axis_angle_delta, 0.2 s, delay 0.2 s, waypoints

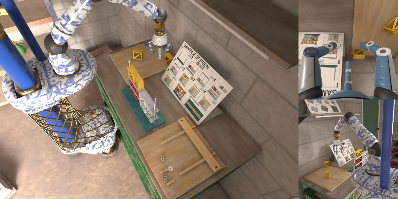R 591 -162 209, 5 0 -100, 48 88 2, 66, tips 0 -42 147, 36 21 147, -35 21 147. Base. Camera 105 -931 992, 28 51 -81, 88 -47 0

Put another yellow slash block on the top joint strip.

position: 9.5 5.7 -5.1; rotation: 0.44 -0.38 -0.81 2.4; gripper: 6.7; thumb: 0.0 0.0 0.0; index: 0.0 0.0 0.0; middle: -0.1 0.1 0.0
base: 0.0 0.0 0.0
